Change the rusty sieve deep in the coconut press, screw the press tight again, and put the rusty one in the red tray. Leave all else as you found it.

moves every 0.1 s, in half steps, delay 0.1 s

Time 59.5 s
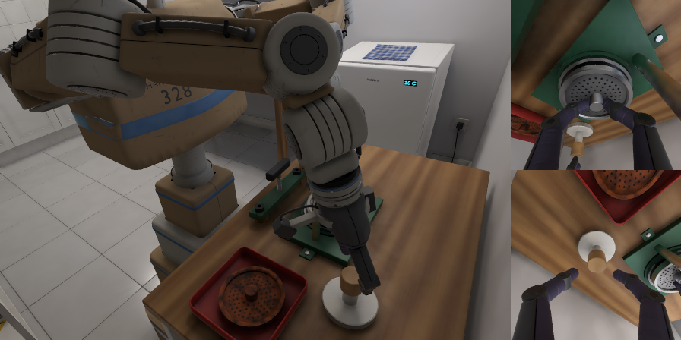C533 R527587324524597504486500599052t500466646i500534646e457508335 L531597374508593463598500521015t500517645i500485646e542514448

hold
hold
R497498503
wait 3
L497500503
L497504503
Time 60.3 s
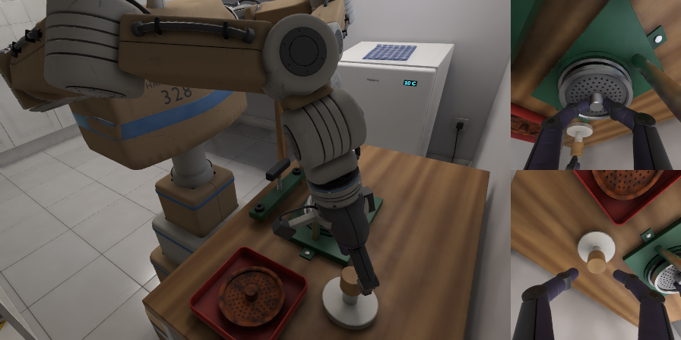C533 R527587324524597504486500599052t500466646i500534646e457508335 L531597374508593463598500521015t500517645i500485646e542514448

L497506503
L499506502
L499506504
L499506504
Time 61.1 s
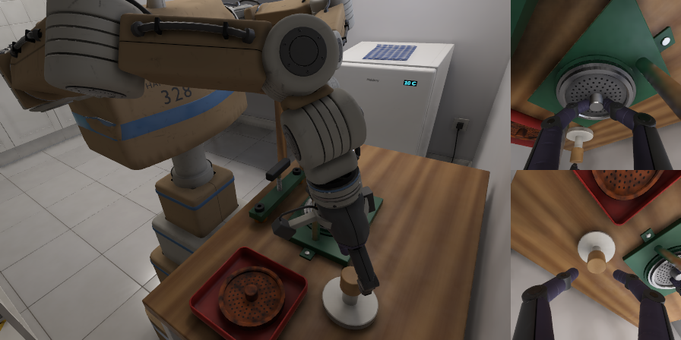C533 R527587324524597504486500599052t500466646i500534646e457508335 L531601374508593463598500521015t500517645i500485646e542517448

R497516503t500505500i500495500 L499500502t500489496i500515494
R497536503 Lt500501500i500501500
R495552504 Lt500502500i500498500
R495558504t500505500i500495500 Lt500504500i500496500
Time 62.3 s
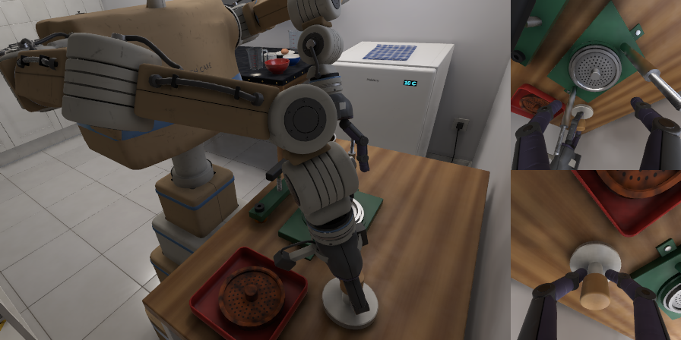C533 R527603324524597504486500599025t500479646i500521646e458517333 L531577374508593463598500521107t500562646i500439647e541503450

R497496503t500504500i500496500 L502414556504514501500
Rt500499500i500499500 L503436579507522502500
Rt500510496i500485494 L504462597509528502500e523462577
Rt500521490i500470485 L503484606511528501500e522470581
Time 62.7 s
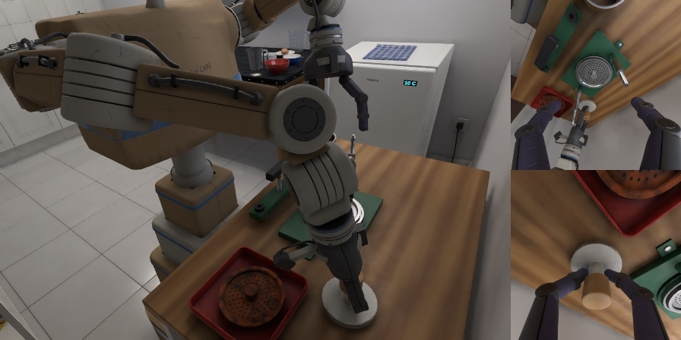C533 R527603324524597504486500599022t500481646i500519647e458517333 L531561387504594465599500510108t500562646i500438647e543492461

Rt500529485i500460476e506496505 L502494610511530501500
R497492503 L501502606511528501500
R496474501 L503516606512528498500
R496450501 L500536598512530498500
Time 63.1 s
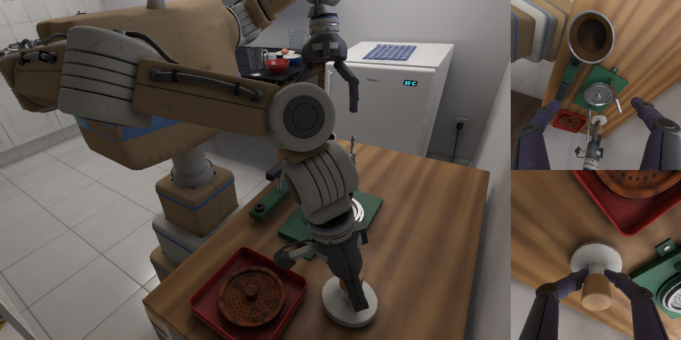C533 R527602324524597504486500599017t500484645i500517645e457516334 L532560410497596472599500490108t500562646i500438647e548488480

R496420501 L499562580510530499500
R496400501500498500500 L498578555510526499500
R498392501500496500500 L498574530508518500500
R496388501500496500500 L498560513
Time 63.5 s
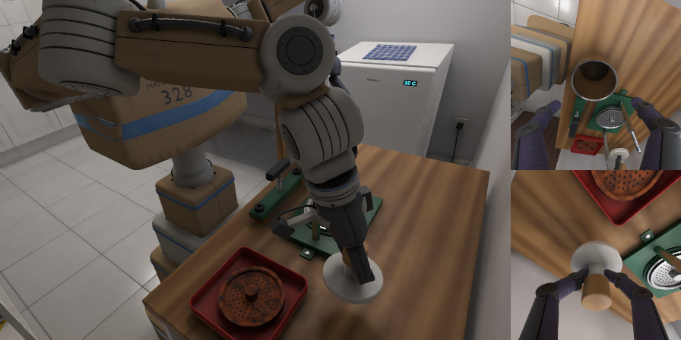C533 R527584324524597504485500599017t500484645i500517645e456507334 L532574425493598479595500470108t500562646i500438647e553495490

R495390506501496502500 L497532505e507514494
R498392513501496502500
R499404538500496500500
R501422566500496500500
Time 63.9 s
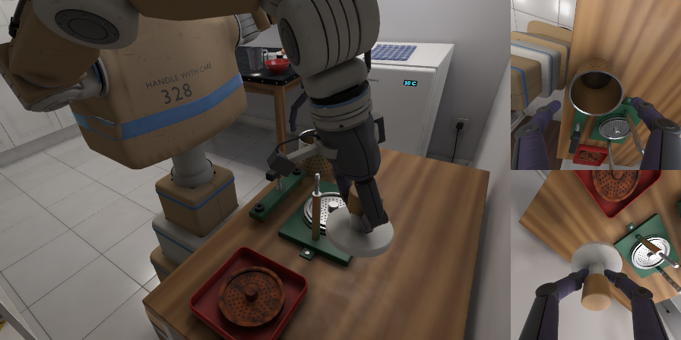C533 R527561326524597504482500598017t500484645i500517645e457495341 L532581426493598481595500468108t500562646i500438647e555499489

R504454589
R505480601500496500500
R508494608
R508500608500496500500
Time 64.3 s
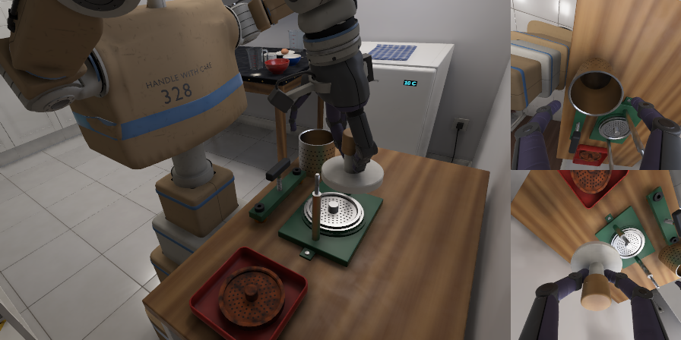C533 R529553345524597505479500598017t500484645i500517645e456487348 L532581426493598480595500468108t500562646i500438647e555499489

R508506608e512492534
R506518603502498499500e516496533
R503548580502498499500
R501578558
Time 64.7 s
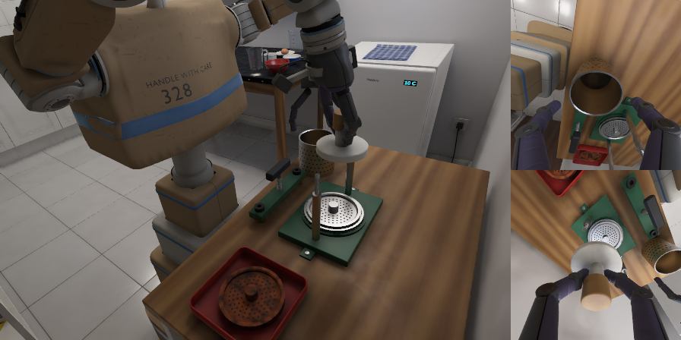C533 R531556368524597505478501597017t500484645i500517645e459486354 L532580426493598480595500468108t500562646i500438647e555499489

R498594530
R497602509
R496596501
R496580499
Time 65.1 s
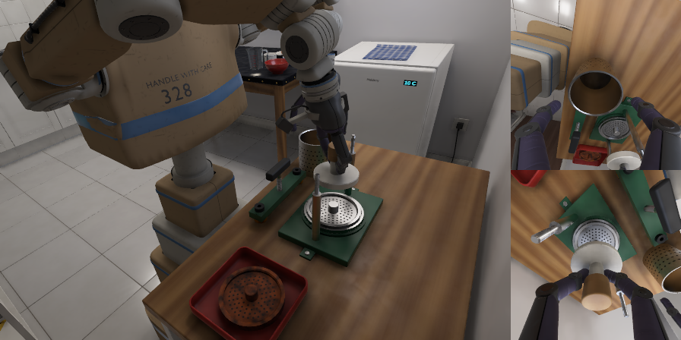C533 R531578374523597505477500597017t500484645i500517645e464496352 L532581426493598480595500468108t500562646i500438647e555499489

R496562499
R496546499
R496524501
hold
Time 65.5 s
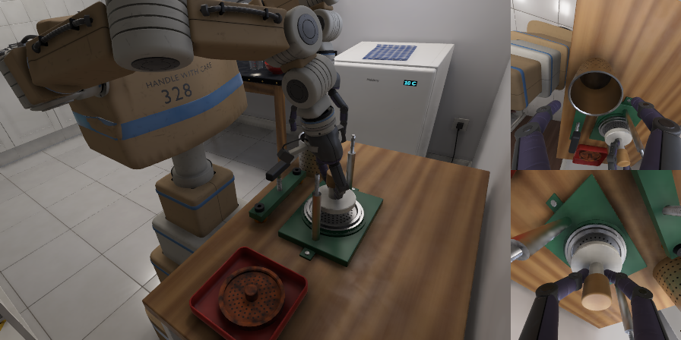C533 R531591374524597505477500597017t500484645i500517645e466506350 L532581426493598480595500468108t500562646i500438647e555499489

hold
hold
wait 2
R496496495 L495498497
hold
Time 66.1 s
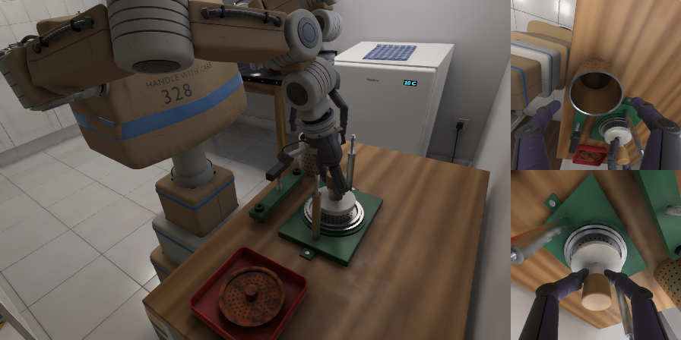C533 R531591374524597505477500597017t500484645i500517645e466506349 L532581426493598480595500468108t500562646i500438647e555499489

hold
hold
R496500501t500521490i500469484 L496520501t500495500i500505500
R496504499t500507497i500489496 L496540501
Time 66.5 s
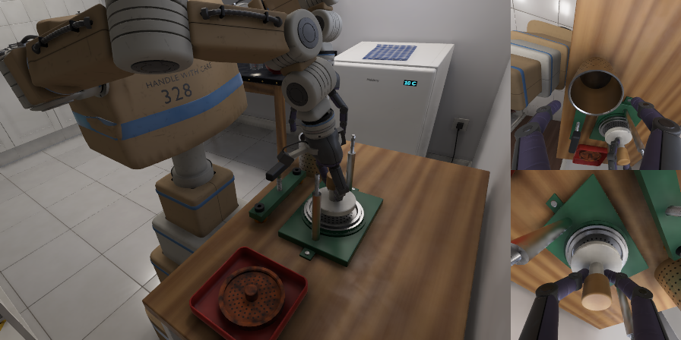C533 R531591373524597505477500597017t500484645i500517645e466506349 L532581426493598480595500468108t500562646i500438647e554499488

R496504499t500499500i500501500 L498542499t500495500i500505500
Rt500497500i500503500 L498534499i500505500
Rt500495500i500505500 L496518501i500505500
R496496501t500482500i500517500 Lt500499500i500505500
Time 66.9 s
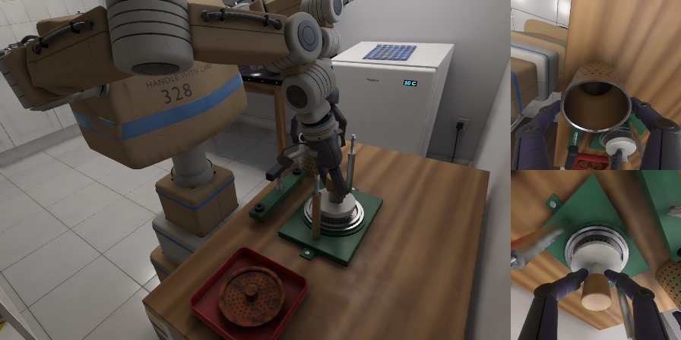C533 R531592373524597505477500597022t500481645i500520646e466507349 L532590426493598481595501468096t500557646i500444646e556504486

R496488501t500481501i500518501 Lt500497500i500505500
R496474499t500487501i500513501 Li500508501
R496450499 Lt500485501i500524500
R490428501 Lt500473499i500540495
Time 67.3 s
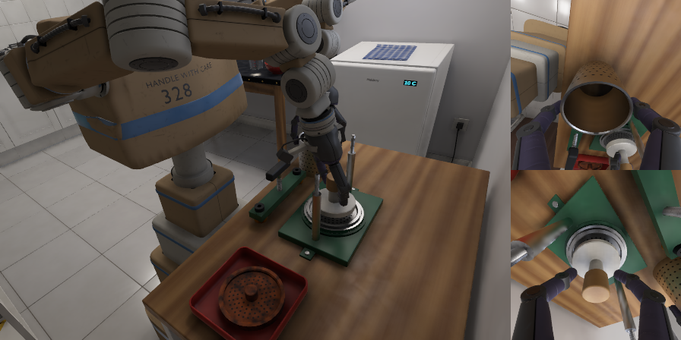C533 R531588373524597505477500597057t500463646i500536647e466505349 L532590426493598480595500468092t500556646i500447647e556505486

R471418502 Lt500469498i500544492
R453420504501498502500 Lt500467497i500545491
R439444506501486502500
R431470506499474504500 L498494499
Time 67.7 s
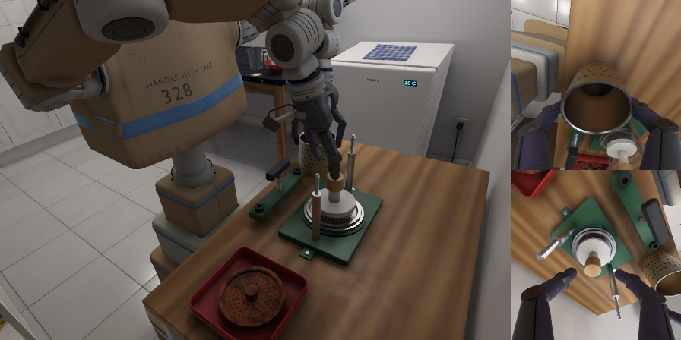C533 R524572374524597506476500597057t500463646i500537647e461495347 L532590426493598480595500468089t500555646i500449647e556505486

R429488507499466504500 L498476499i500546491
R427494507499464504500 L498450499
R427500507499466504500 L496422501
R425504508499464504500e469492474 L496398499
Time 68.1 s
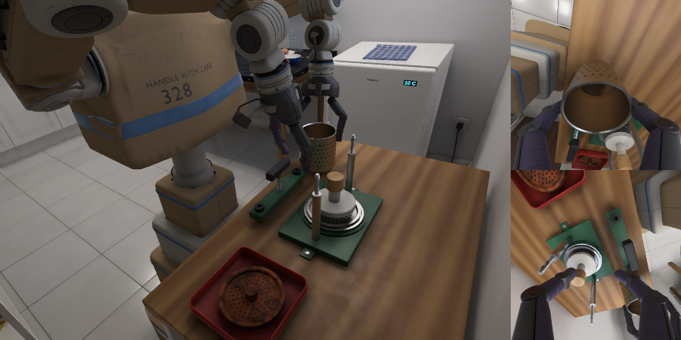C533 R510570375520598510453500588057t500463646i500537647e453492339 L532583426493598480595500468089t500554646i500449647e556502487

R430512509499464504500 L491388492
R435524507499466504500 L484392482500502500500e463428496
R449544505497466505500 L468412457e455430468
R463556503497466503500 L455438434e456448436
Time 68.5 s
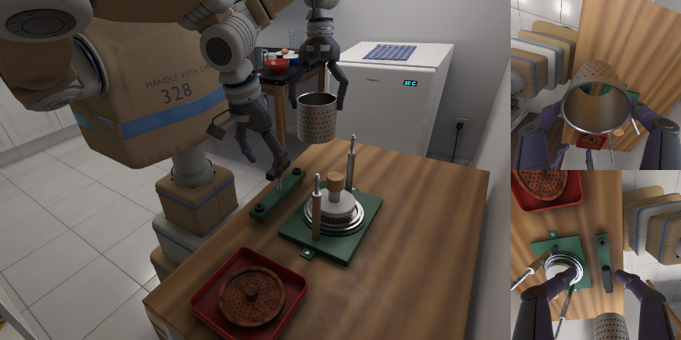C533 R495574377514598513432500573057t500463646i500537647e446491333 L530561423493598480595500468089t500554646i500449647e550489490

R479566500499474502500 L446466418e460472414
R490570501501484502500 L443486408e460488403
R496564501500492500500 L458498402e456498403
R496550501 L480498398
